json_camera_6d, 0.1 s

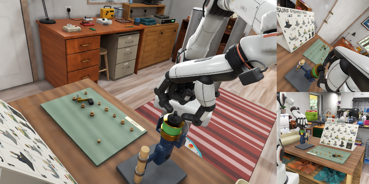R 101 64 499, -14 83 53, -75 -44 49, 11, tips 24 44 154, 25 90 156, 9 62 97, -14 58 85, -31 56 77. Base. Camera 520, 15 -83 -53
{"arm": {"position": [0.101, 0.064, 0.499], "rotation": [-0.641, 0.334, -0.691, -0.754, -0.440, 0.487], "gripper": 0.011, "thumb": [0.024, 0.044, 0.154], "index": [0.025, 0.090, 0.156], "middle": [0.009, 0.062, 0.097], "ring": [-0.014, 0.058, 0.085], "little": [-0.031, 0.056, 0.077]}, "base": [0.000, 0.000, 0.000]}

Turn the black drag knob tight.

{"arm": {"position": [0.102, 0.054, 0.491], "rotation": [-0.643, 0.331, -0.691, -0.753, -0.440, 0.490], "gripper": 0.015, "thumb": [0.024, 0.041, 0.154], "index": [0.024, 0.092, 0.156], "middle": [0.009, 0.062, 0.104], "ring": [-0.014, 0.058, 0.088], "little": [-0.030, 0.054, 0.081]}, "base": [0.000, 0.000, 0.000]}
